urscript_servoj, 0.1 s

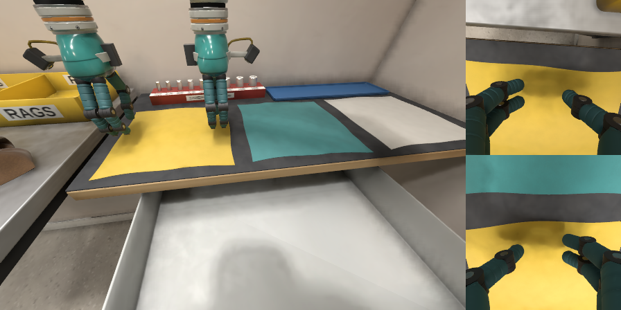R joints 89 27 -79 70 87 -82 -119, 516 -22 880, 0 -1 -100, -100 1 0, 46, tips 0 -32 146, 12 31 147, -12 31 147. L joints 80 49 -74 84 -93 81 52, 515 176 883, -1 -1 -100, 100 1 -1, 45, tips 0 32 145, 12 -31 147, -12 -31 147. Torso joints 486. Base. Head -8 42. Camera 191 -12 1049, 73 -10 -67, -14 -99 0
servoj([1.5449, 0.4673, -1.3734, 1.2146, 1.5201, -1.4283, -2.0748]) # right
rq_move(162) # right
set_thumb([0.000, -0.032, 0.146]) # right
set_index([0.012, 0.031, 0.147]) # right
set_middle([-0.012, 0.031, 0.147]) # right
servoj([1.4039, 0.8575, -1.3001, 1.4651, -1.6271, 1.4177, 0.9070]) # left
rq_move(163) # left
set_thumb([0.000, 0.032, 0.145]) # left
set_index([0.012, -0.031, 0.147]) # left
set_middle([-0.012, -0.031, 0.147]) # left
set_torso([0.486])
set_base([0.000, 0.000, 0.0000])
set_head([-0.1416, 0.7343])

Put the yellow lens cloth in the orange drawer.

servoj([1.5229, 0.4582, -1.3807, 1.2046, 1.5020, -1.4088, -2.0789]) # right
set_thumb([0.000, -0.033, 0.146]) # right
set_middle([-0.012, 0.031, 0.146]) # right
servoj([1.3840, 0.8461, -1.3090, 1.4542, -1.6446, 1.3943, 0.9043]) # left
set_index([0.012, -0.031, 0.146]) # left
set_middle([-0.012, -0.031, 0.146]) # left
set_head([-0.1432, 0.7325])
